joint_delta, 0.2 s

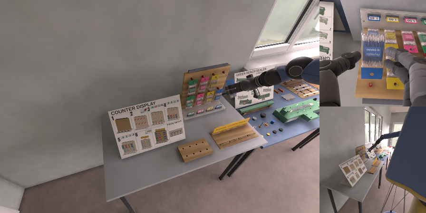R joints 103 78 -116 107 -36 -10 10, 827 -543 1032, 64 16 -75, -25 97 0, 51, tips 0 -37 176, 15 36 178, -15 37 178. Torso joints 784. Base. Camera 136 -17 1602, 71 -5 -70, -8 -100 -1

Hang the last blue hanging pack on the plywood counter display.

R495497502496512497500485t500507498i500494499m500495499 B500500500
